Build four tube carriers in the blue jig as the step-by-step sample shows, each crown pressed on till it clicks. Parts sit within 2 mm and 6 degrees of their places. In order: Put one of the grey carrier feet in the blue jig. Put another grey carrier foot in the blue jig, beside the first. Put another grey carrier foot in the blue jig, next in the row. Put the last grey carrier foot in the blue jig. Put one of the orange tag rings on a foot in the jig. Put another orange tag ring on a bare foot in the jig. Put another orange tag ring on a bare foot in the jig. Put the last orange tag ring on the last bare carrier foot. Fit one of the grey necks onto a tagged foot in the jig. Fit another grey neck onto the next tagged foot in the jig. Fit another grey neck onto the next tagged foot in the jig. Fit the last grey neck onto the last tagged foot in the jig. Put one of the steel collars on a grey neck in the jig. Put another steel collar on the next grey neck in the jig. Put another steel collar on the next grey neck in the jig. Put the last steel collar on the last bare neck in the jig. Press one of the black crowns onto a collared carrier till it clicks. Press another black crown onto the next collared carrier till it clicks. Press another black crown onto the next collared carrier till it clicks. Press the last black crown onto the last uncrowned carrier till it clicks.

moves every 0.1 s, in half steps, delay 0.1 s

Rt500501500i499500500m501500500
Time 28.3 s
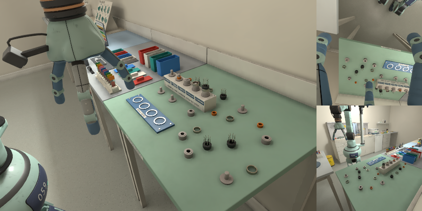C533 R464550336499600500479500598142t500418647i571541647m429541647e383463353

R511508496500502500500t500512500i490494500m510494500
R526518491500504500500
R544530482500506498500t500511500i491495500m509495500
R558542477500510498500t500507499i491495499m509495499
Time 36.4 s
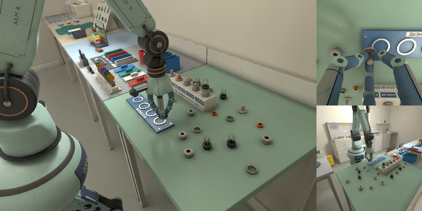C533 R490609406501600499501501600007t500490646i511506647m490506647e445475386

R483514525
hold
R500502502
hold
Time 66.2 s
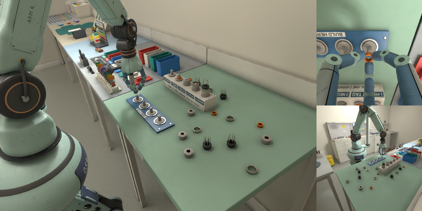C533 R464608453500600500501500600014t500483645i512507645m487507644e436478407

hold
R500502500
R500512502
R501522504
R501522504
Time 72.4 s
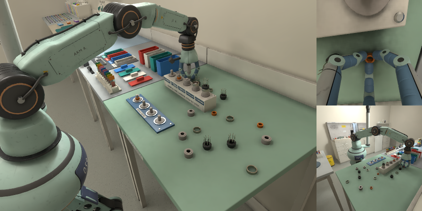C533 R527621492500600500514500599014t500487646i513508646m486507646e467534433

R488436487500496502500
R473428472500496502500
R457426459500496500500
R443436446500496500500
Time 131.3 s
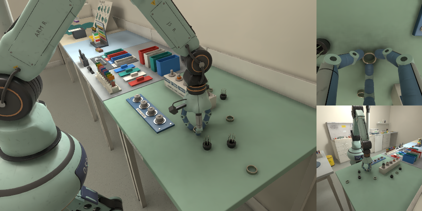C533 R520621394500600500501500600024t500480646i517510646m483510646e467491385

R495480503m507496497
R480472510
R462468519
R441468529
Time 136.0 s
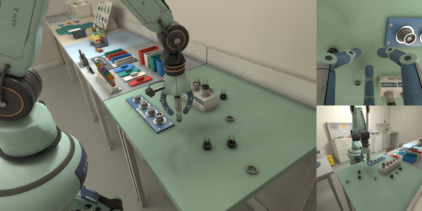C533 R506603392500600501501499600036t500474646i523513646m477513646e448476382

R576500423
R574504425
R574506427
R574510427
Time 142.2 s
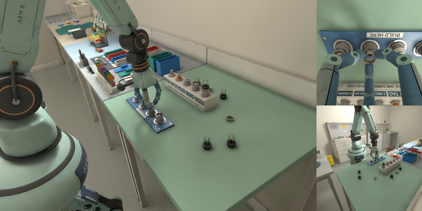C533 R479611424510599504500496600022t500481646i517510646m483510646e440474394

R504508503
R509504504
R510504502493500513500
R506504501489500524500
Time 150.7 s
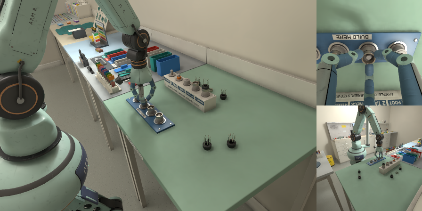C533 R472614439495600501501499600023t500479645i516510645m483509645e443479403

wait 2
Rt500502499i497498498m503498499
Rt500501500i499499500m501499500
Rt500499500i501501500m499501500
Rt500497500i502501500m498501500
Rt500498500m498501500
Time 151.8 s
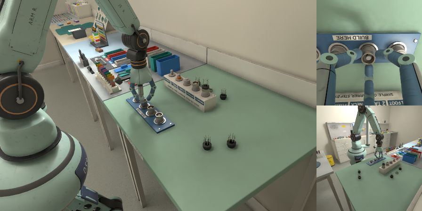C533 R472614439496600501501499600029t500476645i519511645m480511645e443479403

R531462510498498491500t500498501
R554458517i502501501
R573458521500498500500
R587462525t500499500m499501500
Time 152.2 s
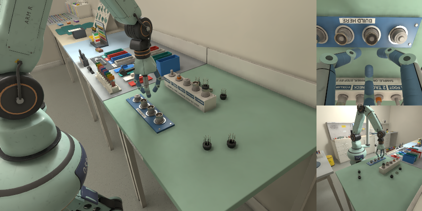C533 R481605442500600500500500600035t500474646i522513647m478512646e441477401

R591468526500498500500i501500500
R592472528
R594476529500498498500
R597482527
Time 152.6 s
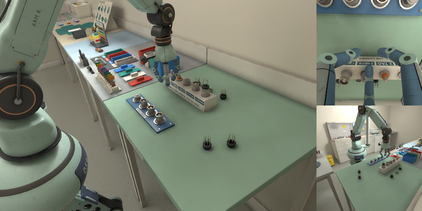C533 R501598448500600500498500600037t500473646i523513647m477513646e448482403

R597490527500498500500
R596496529500496500500
R596506529
R596518529
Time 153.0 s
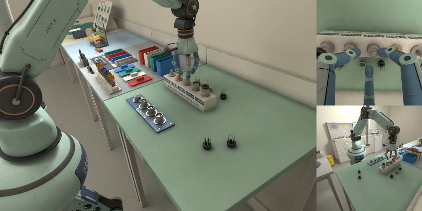C533 R522596454499600500496500600037t500473646i523513647m477513646e459493408

R591536526500498498500
R579552524
R558562517501498496500
R537566511
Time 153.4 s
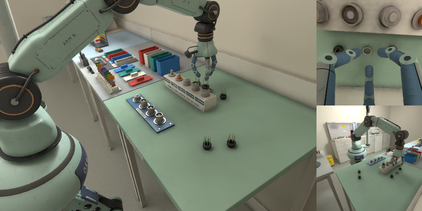C533 R541605459499600500495500600037t500473646i523513647m477513646e471512414

R519556506500498498500
R507542504
R502522502
R500506500
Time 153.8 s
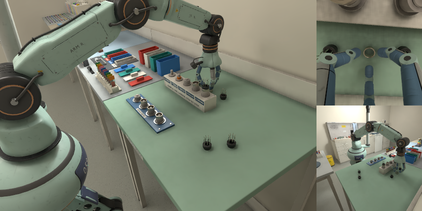C533 R545616460500600500494500600037t500473646i523513647m477513646e476524417

hold
hold
R502518502
R504532503
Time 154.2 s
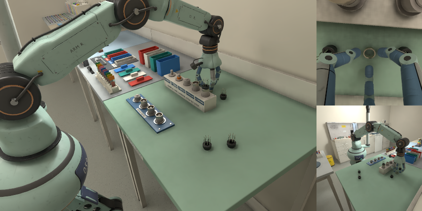C533 R545616460500600500494500600037t500473646i523513647m477513646e476524417

R504530501
R502516500
R498508500
hold
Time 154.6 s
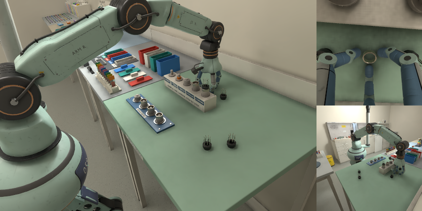C533 R545621461500600500494500600037t500473646i523513646m477513646e477528418

R500504500
Rt500504500i496498500m504498500
hold
Rt500504500
Rt500504500i496498500m504498500
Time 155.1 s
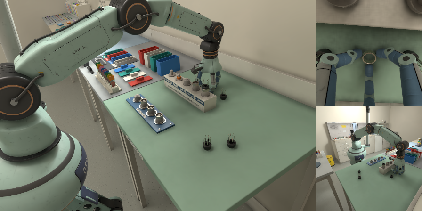C533 R545621461500600500494500600030t500477646i520511646m480512646e477528418

Rt500504500i497498500
Rt500504500i497498500m504498500
Rt500502500i501500500m499500500
Rt500502499i496498498m504498498
Rt500505497i492495496m508496496
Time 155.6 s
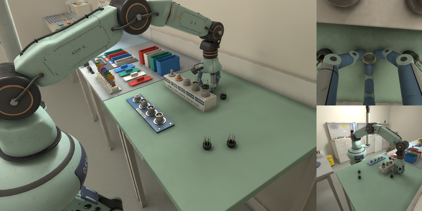C533 R545621461500600500494500600025t500480647i518510646m482510647e477528418

Rt500506497m509495496
R500500500m508496497
R500488500m507496497
R498472500i492497497
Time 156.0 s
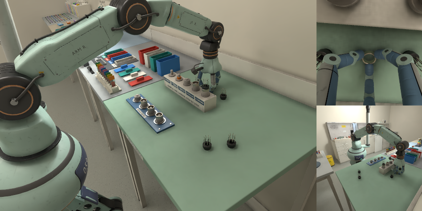C533 R545621461500600500494500600023t500480646i517509646m483510646e477528418

R490452500502502500500
R480436498
R458426496500502500500
R432424493
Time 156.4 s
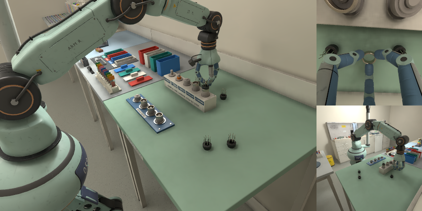C533 R542610460500600501495499600023t500481646i517510646m483510646e474520416

R412438491500502500500
R402456491
R396472490498502502500
R392484489
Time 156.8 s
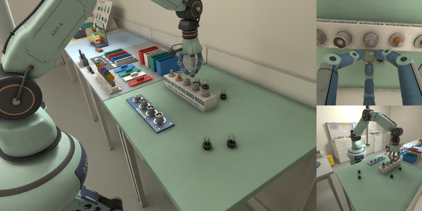C533 R522598458501600501496499600023t500481646i517510646m483510646e462498412

R390492489500502502500
R390500489500504502500
R390508491
R392514491500502502500
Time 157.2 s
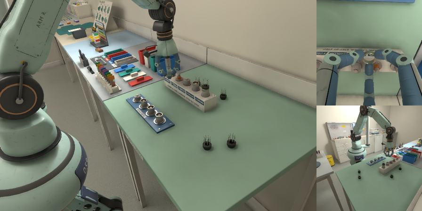C533 R498597456501600500498500600023t500481646i517510646m483510646e449485407

R392520489
R396524490500502502500
R406530492
R422532493500502502500
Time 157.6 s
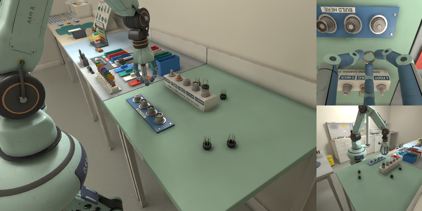C533 R475602454501600500500500600023t500481646i517510646m483510646e439478405

R446532495
R470530498
R486518497
R496506499
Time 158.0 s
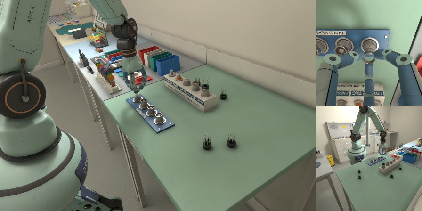C533 R464608453501600500500500600023t500481646i517510646m483510646e436478407

hold
hold
R496514497507502487500i493495497m508497497
R493528496513502474500
R490524500510500482500
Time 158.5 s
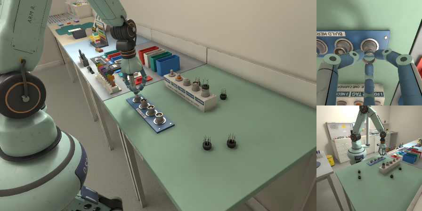C533 R464610453504600502501498600023t500481646i517510646m483510646e436477407

R494514501
R504508503
R509504504500500502500
R510504502493500513500
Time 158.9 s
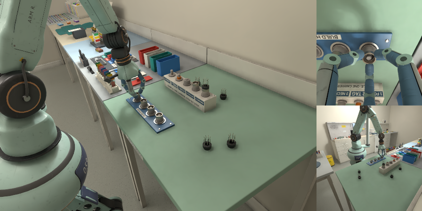C533 R464614453512599506501494600023t500481646i517509646m483510646e435478409

R506504501489500522500
R502504502492500519500t500505499i492497497m507496497
hold
hold
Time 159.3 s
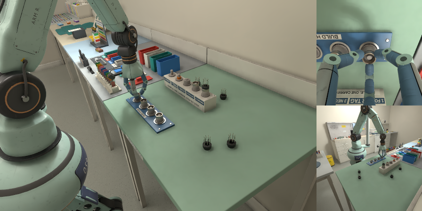C533 R464614453500600500501500600023t500481646i517509646m483510646e439480410

R498502500
hold
hold
hold
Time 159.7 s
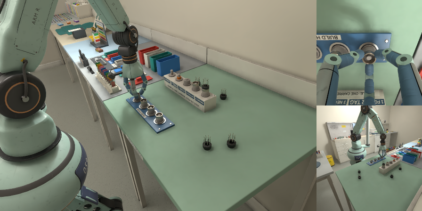C533 R464614453500600500501500600023t500481646i517510646m483510646e439480410

hold
hold
hold
hold
hold
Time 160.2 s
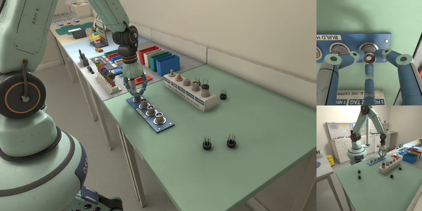C533 R464614453500600500501500600023t500481646i517510646m483510646e439480410

hold
hold
hold
hold
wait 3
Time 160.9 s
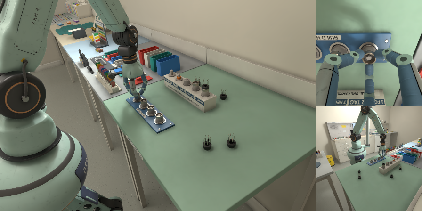C533 R464614453500600500501500600023t500481646i517510646m483510646e439480410

hold
hold
hold
hold
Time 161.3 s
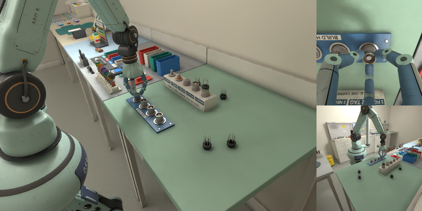C533 R464614453500600500501500600023t500481646i517510646m483510646e439480410

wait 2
Rt500504499i494498498m505497498
Rt500501499i498499499m502499499
Rt500499500i501500500m499501500
Rt500497500i503501500m497502500
Rt500495500i504503500m496503500
Rt500494500i505503500m495503500
Rm497502500
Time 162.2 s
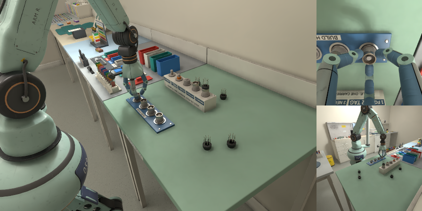C533 R464614453500600500501500600029t500478646i519511646m481512646e439481411

hold
R500496498
R503484496
R510472490
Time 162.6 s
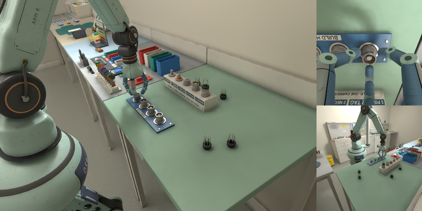C533 R464614453500600500501500600037t500473646i523513646m478513646e439480410

R528468473
R543472456
R561476441
R571482430
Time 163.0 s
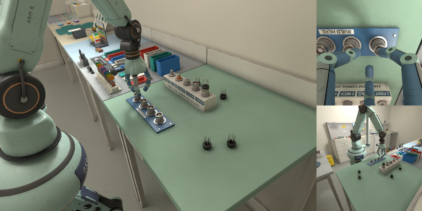C533 R470608447500600501501499600037t500473646i523513646m478513646e438477404

R571488428
R572492426
R572496426
R574498427
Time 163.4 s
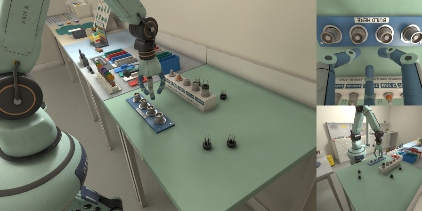C533 R485605432499600501501499600037t500473646i523513646m478513646e442476396

R574500427
R574500425
R572502426
R574502427
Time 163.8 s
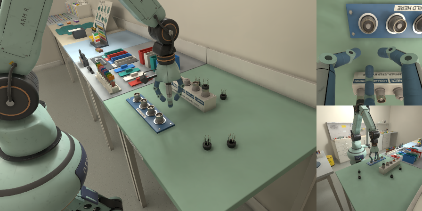C533 R501604415499600501501499600037t500473646i523513646m478513646e448478390

R572504426
R572504426498500498500
R571504428
R574506427
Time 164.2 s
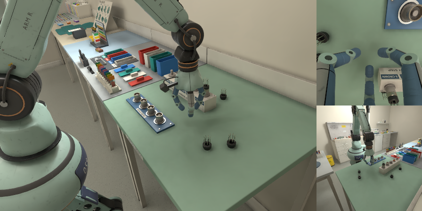C533 R517605399499600501501499600037t500473646i523513646m478513646e456483385

R572506426
R571506428
R566506435
R556506444
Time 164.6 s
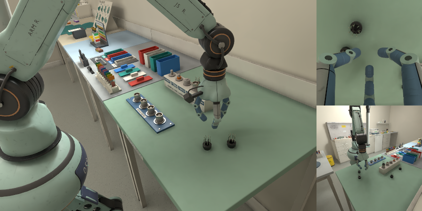C533 R533606383500600501501499600037t500473646i523513646m478513646e466490378

R541504455
R529504469
R515502485
hold
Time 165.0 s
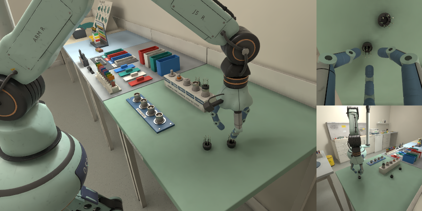C533 R542607373500600501501499600037t500473646i523513646m478513646e471495374

hold
hold
R500518502
R497536504
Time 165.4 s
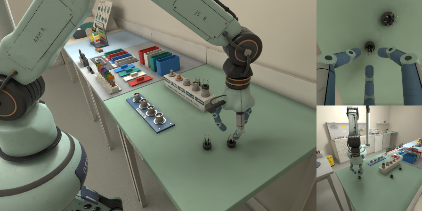C533 R543607373500600501501499600037t500473646i523513646m478513646e472496374

R498550502
R500552500
R500540500
R500524500
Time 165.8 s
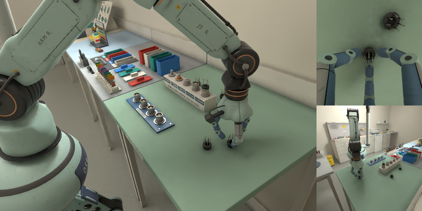C533 R543617373500600500501500600037t500473646i523513646m478513646e475500374

R500512500
hold
hold
Rt500505500i497498500m503498500
hold
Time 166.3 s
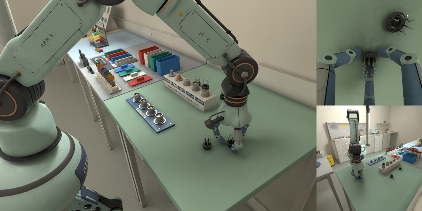C533 R543620373500600500501500600037t500473646i523513646m478513646e477502374

Ri497498500
Rt500505500i496498500m503498500
Rt500504500m503498500
Rt500504500i496498500
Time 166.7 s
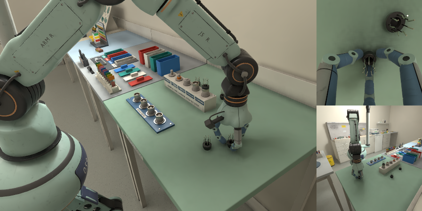C533 R543620373500600500501500600028t500479646i520511646m481512646e477502374

Rt500505500i496498500m503498500
Rt500501500i499499500m501499500
Rt500504498i495497497m505497497
Rt500507496i491494495m510494495
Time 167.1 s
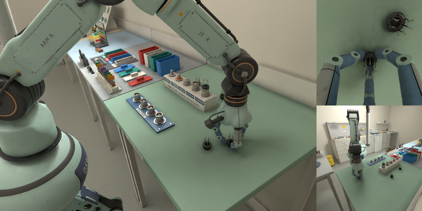C533 R543620373500600500501500600024t500482647i518511647m482511647e477502374

R500498500t500508496i490494495m511494495
R500486500
R495474503
R479462514
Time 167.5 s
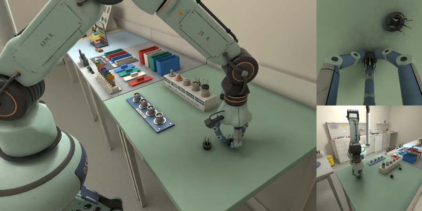C533 R543619373500600500501500600022t500483646i517510646m483510646e476501374

R460452527
R439454541
R422462554
R415470561
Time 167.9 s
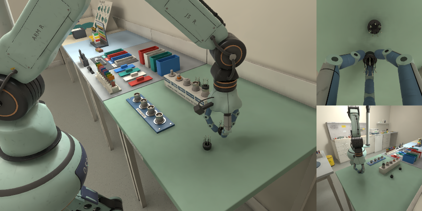C533 R535610379501600500501500600022t500483646i517510646m483510646e468492377

R411478560500500502500
R408484561
R408488563
R408492563
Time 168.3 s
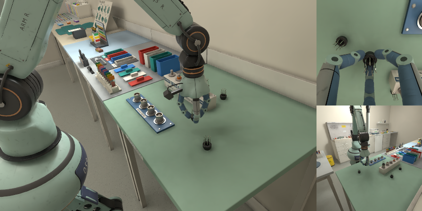C533 R515605392501600500501500600022t500483646i517510646m483510646e454481382

R410498562
R418502555
R430508547
R450514535
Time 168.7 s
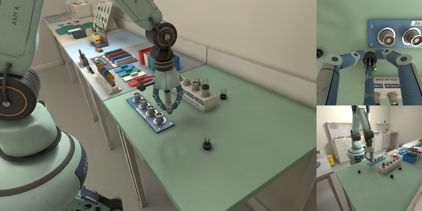C533 R496604405501600500501500600022t500483646i517510646m483510646e444475386

R467516522
R484510511
hold
hold
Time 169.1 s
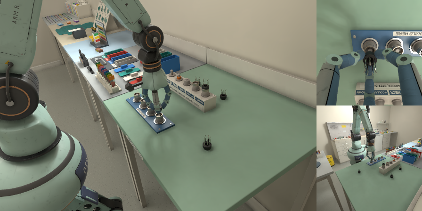C533 R488607411500600500501500600022t500483646i517510646m483510646e442474388

R502500500
R502502500t500511495i486492493m513491493
R500512500t500521488i474485482m526484482
R500522498t500532478i462478467m537478467
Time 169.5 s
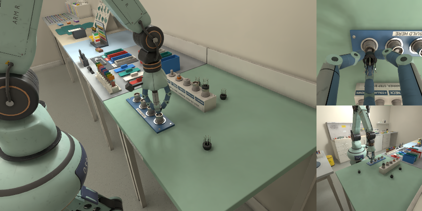C533 R488607411500600500501500600021t500483646i517510646m483510646e442474388

R500522498t500532477i462478466m538478465
R500516500
R500512500t500531478
R500512500t500530479m538478466
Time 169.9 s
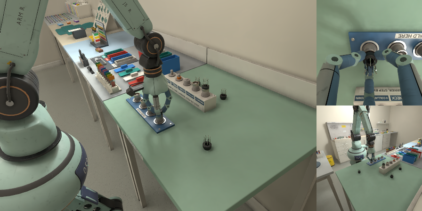C533 R488611410500600500501500600019t500484645i515510645m484509645e445476389

hold
hold
hold
R500512500
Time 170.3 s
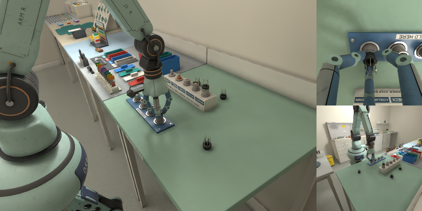C533 R488612410500600500501500600019t500484645i515510645m484509645e446477390

R502522500
R502528500
R502534500
R502532500
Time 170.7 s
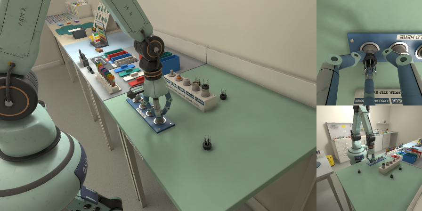C533 R488614410500600500501500600019t500484644i515510644m484509644e447477390

R500528500t500531480m537479469
R500518500
R502506500
R502496500
